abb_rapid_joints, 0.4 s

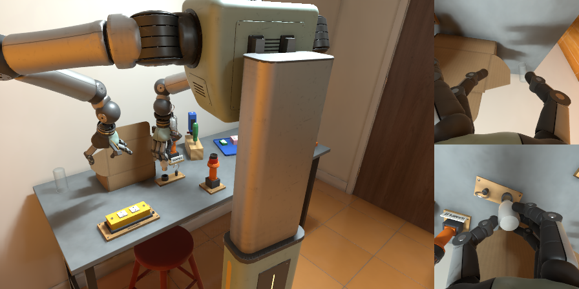R joints 67 -9 -99 45 -69 -13 18, 534 68 891, 0 0 -100, -57 82 0, 32, tips 0 -22 144, 23 17 145, 0 28 147, -23 18 145. L joints 76 67 -112 121 -47 -44 56, 458 338 976, 41 11 -91, -25 97 0, 63, tips 0 41 145, 23 -102 129, 0 -40 146, -23 -102 129. Torso joints 928. Camera -589 459 1518, 77 -46 -43, -49 -87 5
T_ROB_R: MoveAbsJ [66.6,-9.1,-99.3,44.7,-69.3,-12.5,18.3], vmax, fine, tool0;
T_ROB_R: g_MoveTo 32.4;
T_ROB_R: Set_thumb [0.0,-21.9,143.7];
T_ROB_R: Set_index [23.0,17.5,144.7];
T_ROB_R: Set_middle [0.0,28.2,147.1];
T_ROB_R: Set_ring [-23.0,17.6,144.7];
T_ROB_L: MoveAbsJ [75.8,67.5,-111.6,121.4,-47.3,-44.1,55.7], vmax, fine, tool0;
T_ROB_L: g_MoveTo 63.4;
T_ROB_L: Set_thumb [0.0,41.4,144.8];
T_ROB_L: Set_index [23.0,-102.4,129.0];
T_ROB_L: Set_middle [0.0,-39.7,146.5];
T_ROB_L: Set_ring [-23.0,-102.4,129.0];
Set_torso [928.3];

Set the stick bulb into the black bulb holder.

T_ROB_R: MoveAbsJ [67.7,-6.9,-99.6,50.4,-70.4,-13.0,16.4], vmax, fine, tool0;
T_ROB_R: g_MoveTo 17.6;
T_ROB_R: Set_thumb [0.0,-16.6,142.8];
T_ROB_R: Set_index [23.0,18.4,145.7];
T_ROB_R: Set_middle [0.0,17.7,145.2];
T_ROB_R: Set_ring [-23.0,18.0,145.7];
T_ROB_L: MoveAbsJ [75.8,67.4,-111.6,121.5,-47.4,-44.2,55.8], vmax, fine, tool0;
T_ROB_L: g_MoveTo 64.1;
T_ROB_L: Set_thumb [0.0,41.4,144.7];
T_ROB_L: Set_index [23.0,-101.6,129.6];
T_ROB_L: Set_middle [0.0,-40.1,146.5];
T_ROB_L: Set_ring [-23.0,-101.6,129.6];
